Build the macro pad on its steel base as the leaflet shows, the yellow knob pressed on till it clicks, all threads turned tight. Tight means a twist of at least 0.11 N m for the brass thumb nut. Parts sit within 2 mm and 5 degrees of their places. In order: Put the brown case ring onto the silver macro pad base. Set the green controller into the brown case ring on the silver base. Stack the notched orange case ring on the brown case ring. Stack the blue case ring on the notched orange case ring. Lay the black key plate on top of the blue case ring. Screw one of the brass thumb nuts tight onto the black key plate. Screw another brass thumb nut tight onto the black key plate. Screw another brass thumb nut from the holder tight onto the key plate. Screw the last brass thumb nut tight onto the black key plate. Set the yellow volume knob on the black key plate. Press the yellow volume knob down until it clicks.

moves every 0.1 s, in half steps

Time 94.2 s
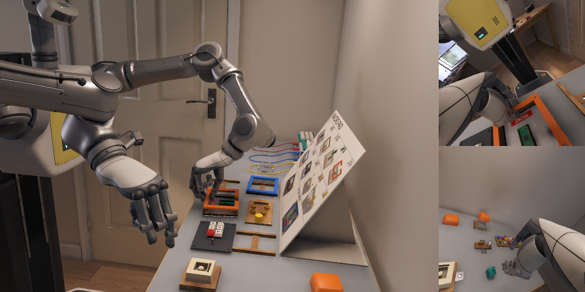C517 R479580377528594482566468432019t515526634i516576636m507547580r489544571e381508356 L494611483498600501600502497006t517462634i526440636m507439635r489454560e492522547

Lt501478492
Lt501478492
L498502501t501478492
L498508501t501478492
L499514503t501478492
L497514503t501478492
L497512503t500488496i498506498m500505498
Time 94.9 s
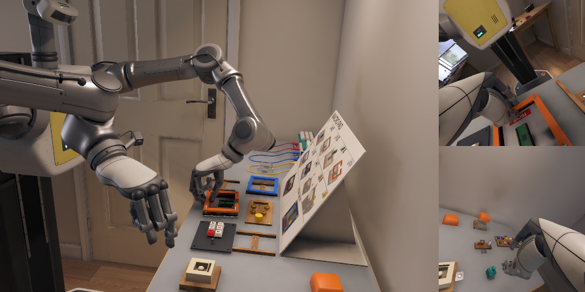C517 R479580377528594482566468432019t515526634i516576636m507547580r489544571e381508356 L494614483498600501600502497006t517462634i526440636m507439635r489454560e493524547

Lt500501500i500501500m500501500
Li500499500m500499500
hold
Lt500500499i500499500m500499500
Li500499500m500499500
Lt499504500i500495500m500495500r500500501
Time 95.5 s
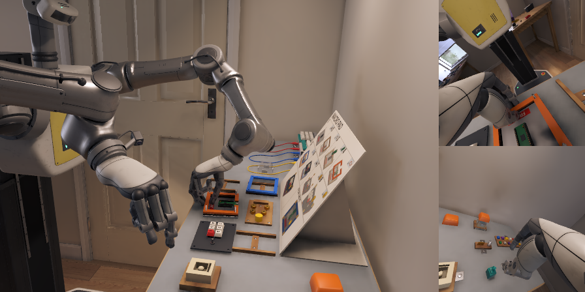C517 R479580377528594482566468432019t515526634i516576636m507547580r489544571e381508356 L494615483498600501600502497010t516464634i526438636m507437636r489454560e493525547

Li500494499r500502505
Lt500502501r500503507
Lt500499500i500498500r500502507
Lr500501506
hold
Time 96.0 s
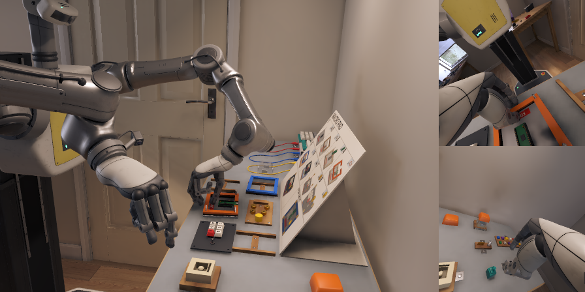C517 R479580377528594482566468432019t515526634i516576636m507547580r489544571e381508356 L494615483498600501600502497018t516466634i526432635m507433636r489457569e493524547

hold
Lr500500501
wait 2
L499480503
L500462504499500498500
L505444511496502491500
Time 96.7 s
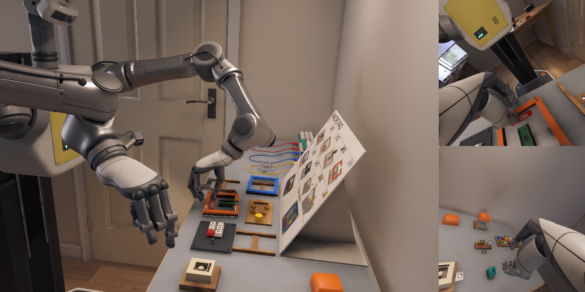C517 R479580377528594482566468432019t515526634i516576636m507547580r489544571e381508356 L495610483499600500600501497017t516466634i526433635m507433636r489457571e492522548

L512440523491504484500t500501500i500499500m500498500
L532448547488506475500t500502500i500498500
L553466573485508467500
L565486586486510465500
L568494589486510467500e485472580
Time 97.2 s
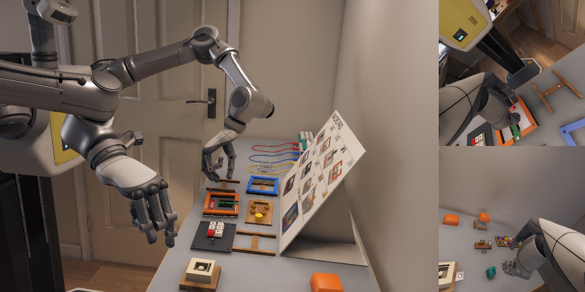C517 R479580377528594482566468432019t515526634i516576636m507547580r489544571e381508356 L507601497524596488597475492021t515468634i526431636m507431636r489457571e489509565

L570500588495510476500e488486561
L574498587503508486500e494498539
L573502585510508492500
L568506578511508495500
L551516561509506496500
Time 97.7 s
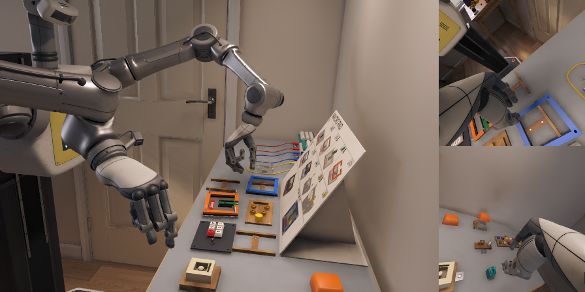C517 R479580377528594482566468432019t515526634i516576636m507547580r489544571e381508356 L526602518532594488593466483021t515468634i526431636m507431636r489457571e487508576

L530522537506504498500
L511516517
hold
L498500501502500499500
hold
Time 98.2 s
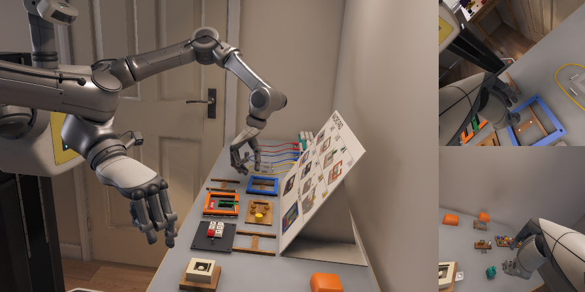C517 R479580377528594482566468432019t515526634i516576636m507547580r489544571e381508356 L529605521533594490592466481021t515468634i526431636m507431636r489457571e488510577

hold
L499502503502500506500
L501506502503500514500
L502512499508500525500
L503514497510500530500
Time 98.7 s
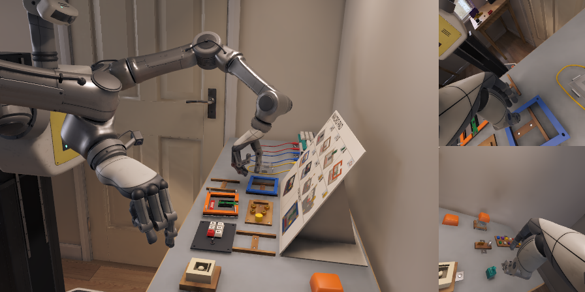C517 R479580377528594482566468432019t515526634i516576636m507547580r489544571e381508356 L529607521521598494596478480021t515468634i526431636m507431636r489457571e490514573

L503516497511500532500
L502516499510500530500
L500516500507500523500
L498516501503500514500
L496518502502500506500
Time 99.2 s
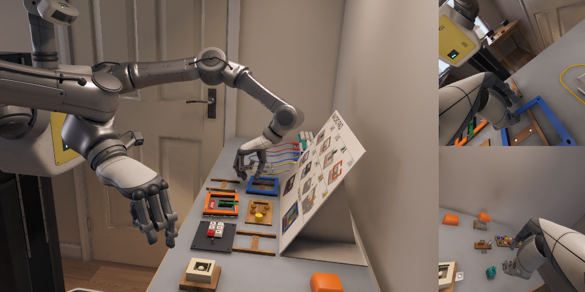C517 R479580377528594482566468432019t515526634i516576636m507547580r489544571e381508356 L529611520500600500598500480021t515468634i526431636m507431636r489457571e494527562

L496522502
L498524501
L498522501
L499514503
hold
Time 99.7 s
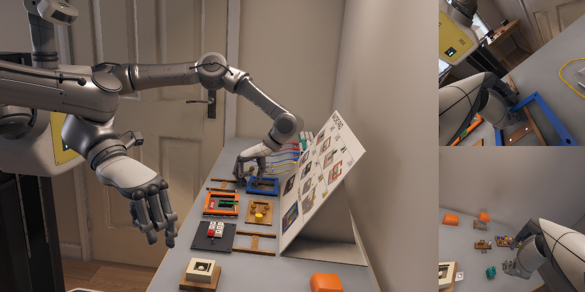C517 R479580377528594482566468432019t515526634i516576636m507547580r489544571e381508356 L529616520500600500598500479021t515468634i526431636m507431636r489457571e495531561

hold
hold
Lt501496500i500504500m500504500
Lt501495500i500505500m500506500
Lt501495500i500506500m500506500
Lt501496500i500506500m500506500
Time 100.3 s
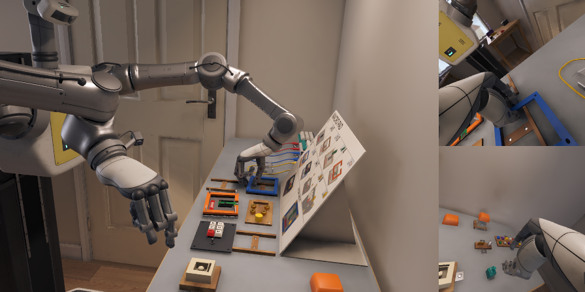C517 R479580377528594482566468432019t515526634i516576636m507547580r489544571e381508356 L529616520500600500598500479010t516463634i526436636m507437636r489457571e495531561

L496498502t501496500i500506500m500506500
Lt500501500i499506500m500501500
Lt501494498i499503499m499503498
Lt502485495i498505497m499506496r500499497
Lt503477492i498507496m499509495r500500497
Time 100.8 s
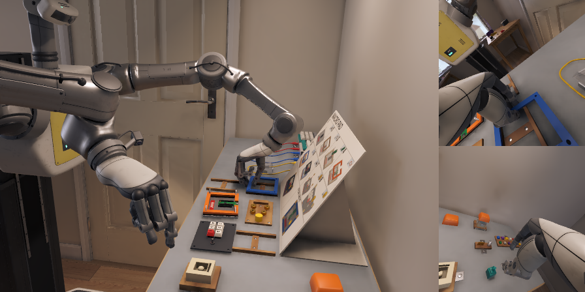C517 R479580377528594482566468432019t515526634i516576636m507547580r489544571e381508356 L528616520500600500598500479007t516462634i526439635m507440635r489456569e495531561

Lt502478492i498509496m500509496r500500497
Lt502479492i498510496r500500497
Lt502479492m499510495r500500497
Lt502480492r500500497
Lt502480492r500499497
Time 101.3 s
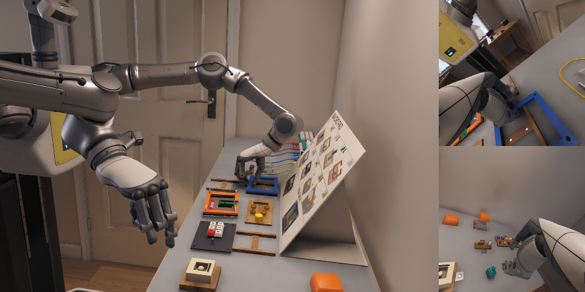C517 R479580377528594482566468432019t515526634i516576636m507547580r489544571e381508356 L528616520500600500598500479006t517461634i525439635m506440635r489456565e495531561

Lt501480492r500499497
L499492503t501480492r500499497
L499480503t501480492
L496464502500498500500t501480493r500499498
L493450499t501480493r500498499
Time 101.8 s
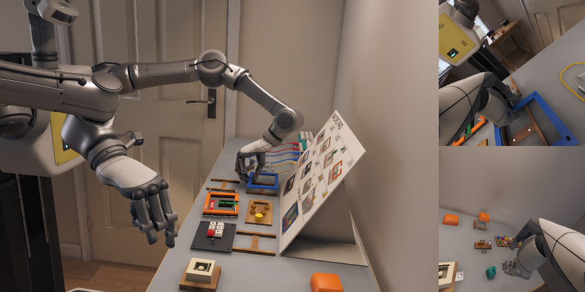C517 R479580377528594482566468432019t515526634i516576636m507547580r489544571e381508356 L528611520500600500598500480006t517461634i525439635m506440635r489455561e494529562

L481438486500496500500t501480493m500509496e494462496
L466430464500494500500t501479492e490452491
L448438446500492500500t501479492e490454487
L433456430498492501500t501480492e492464480
L426476424499492503500t500480492
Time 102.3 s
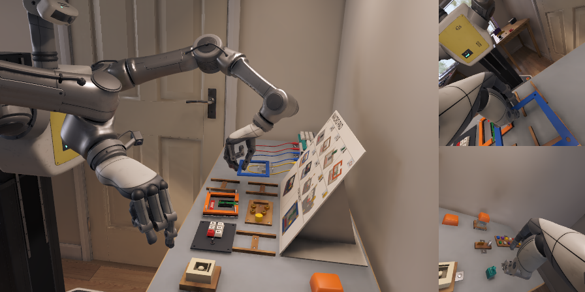C517 R478580377528594482566468432019t515526634i516576636m507547580r489544571e381508356 L517598508501600500599499486006t517461634i525439635m507439635r489453560e492516561

L425490420499494503500t500480492
L424498419498494501500t500480492
L422504419498492501500t500480492
L425512420498492501500t500480492
L429524427498492501500t500480492
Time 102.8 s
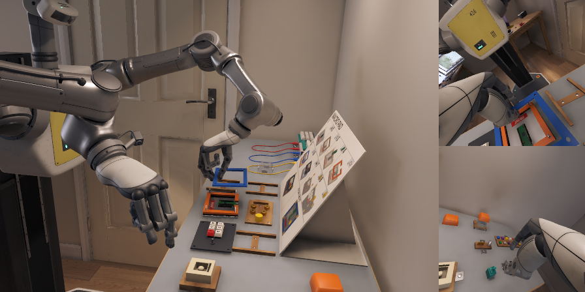C517 R479580377528594482566468432019t515526634i516576636m507547580r489544571e381509356 L498599487500600500600500492006t517461634i525439635m507439635r489453560e490514552

L447534444498494501500t500480492e502520456
L468540470t500480492
L488534492t500480493
L496518502t500480493
Lt500480493
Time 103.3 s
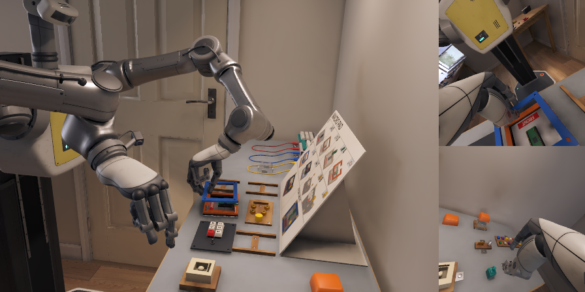C517 R479580377528594482566468432019t515526634i516576636m507547580r489544571e381509356 L493606481500600500600500494006t517461634i525439635m507440635r489453560e491518546

Lt500480492
Lt500480492
L502502504t499480492
L505512507499504503500t499480492
L506516509t499480493
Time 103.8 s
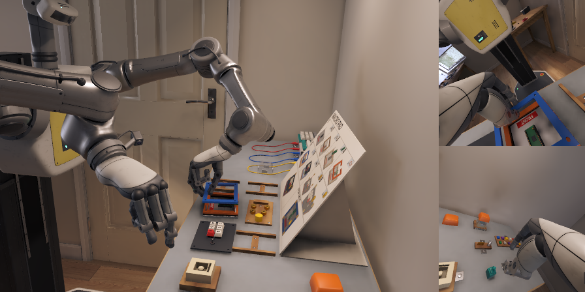C517 R479580377528594482566468432019t515526634i516576636m507547580r489544571e381509356 L494608481499600499600501492006t517461634i525439635m507439635r489453560e491519546

L502514506t499480493
L502510504t499480493
L499510503t499480492
L499510503t499480492
L498508501t499480492
